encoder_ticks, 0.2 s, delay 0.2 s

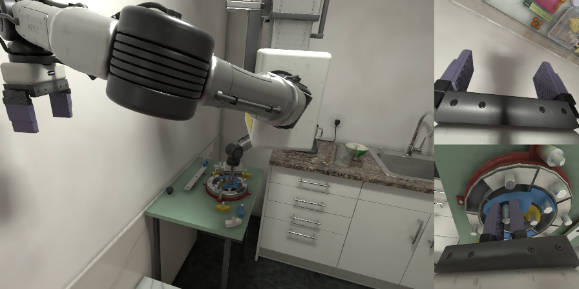R joints -48 41 -9 121 21 -65 112, 105 -351 914, 0 0 -100, 99 11 0, 13. L joints 113 57 -101 95 103 -98 38, 525 358 1427, 0 0 -100, 0 100 0, 94. Torso joints 605. Base. Camera 183 814 1572, 1 -93 -36, -100 -3 6
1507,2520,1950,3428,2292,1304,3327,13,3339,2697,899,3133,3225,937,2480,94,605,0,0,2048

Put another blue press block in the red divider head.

1519,2509,1940,3408,2286,1312,3320,0,3339,2697,899,3132,3225,937,2479,94,605,0,0,2048
